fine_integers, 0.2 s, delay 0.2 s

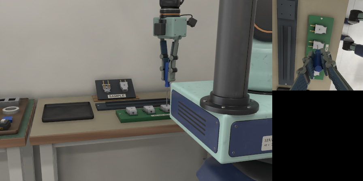R 421 48 987, -1 -1 -100, -93 -37 1, 16. Base. Camera -486 393 1179, 94 -24 -25, -25 -97 1
42054,4824,98729,25953,-17503,-76,1614,0,0,0

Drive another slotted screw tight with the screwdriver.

41934,4741,99125,20756,-23340,-12,0,0,0,0
